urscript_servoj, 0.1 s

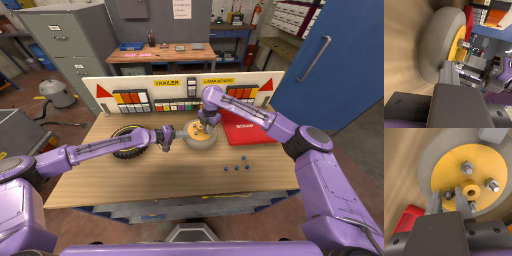R joints 85 25 99 82 -55 -118 -42, 553 -85 74, 0 0 -100, 68 74 0, 27. L joints 80 53 80 109 -49 -12 41, 538 27 67, 38 -85 -36, 14 -33 93, 0. Torso joints 734. Base. Head -1 48. Camera 127 -1 569, 67 -1 -74, -1 -100 0
servoj([1.4866, 0.4404, 1.7199, 1.4255, -0.9655, -2.0637, -0.7258]) # right
rq_move(182) # right
servoj([1.4010, 0.9281, 1.4017, 1.8970, -0.8545, -0.2138, 0.7113]) # left
rq_move(255) # left
set_torso([0.734])
set_base([0.000, 0.000, 0.0000])
set_head([-0.0141, 0.8388])

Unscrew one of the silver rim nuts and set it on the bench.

servoj([1.5540, 0.4555, 1.6255, 1.4373, -0.9389, -1.9800, -0.2490]) # right
rq_move(165) # right
servoj([1.4059, 0.9206, 1.3870, 1.8898, -0.8584, -0.2198, 0.7173]) # left
set_base([0.000, 0.000, 0.0006])
